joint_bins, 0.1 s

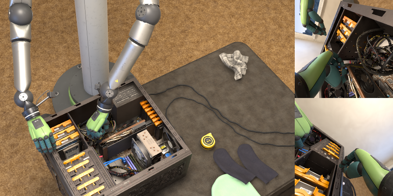R joints 36 6 -21 30 102 -23 -93, 704 -129 678, 37 24 -90, 78 44 44, 0, tips 12 47 120, 23 49 125, 4 54 126, -13 51 122, -27 53 110. L joints 62 5 -127 43 47 -13 23, 626 59 629, 28 31 -91, -50 85 13, 0, tips 18 -36 107, 19 -56 109, 7 -45 63, -10 -43 56, -22 -42 51. Camera 1533 134 2211, -57 6 -82, 3 100 5

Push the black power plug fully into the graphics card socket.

128 128 128 128 128 128 128 0 128 128 128 128 128 128 128 128 128 128 128 128 128 128 128 123 133 140 132 115 130 131 1 128 128 128 128 128 128 128 128 128 128 128 128 128 128 128
